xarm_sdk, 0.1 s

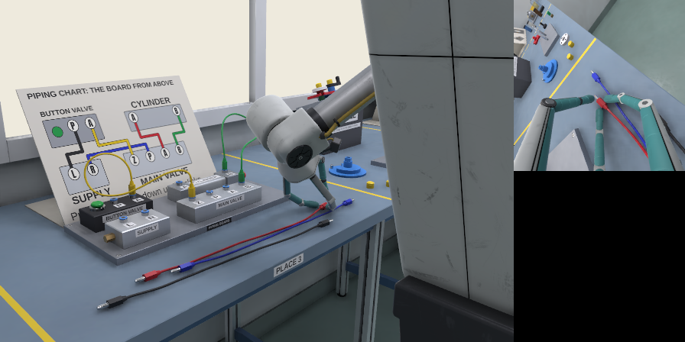R 564 -497 820, 15 -68 -72, -25 68 -69, 22, tips 0 -18 199, 15 8 200, -15 9 200. Base. Camera -70 268 1187, 71 -64 -29, -67 -75 1
arm.set_servo_cartesian([563.9, -497.3, 820.1, -135.9, -4.0, -163.7])
arm.set_gripper_position(106)
arm.move_thumb(0.0, -17.8, 199.2)
arm.move_index(14.6, 8.4, 199.6)
arm.move_middle(-14.6, 8.9, 199.5)
base.move(0.0, 0.0, 0.0)

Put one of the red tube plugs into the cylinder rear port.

arm.set_servo_cartesian([564.6, -499.1, 815.7, -135.9, -3.9, -163.6])
arm.set_gripper_position(23)
arm.move_thumb(0.0, -12.4, 198.2)
arm.move_index(8.4, 4.7, 197.1)
arm.move_middle(-7.5, 4.7, 197.4)
base.move(0.3, -0.1, 0.0)
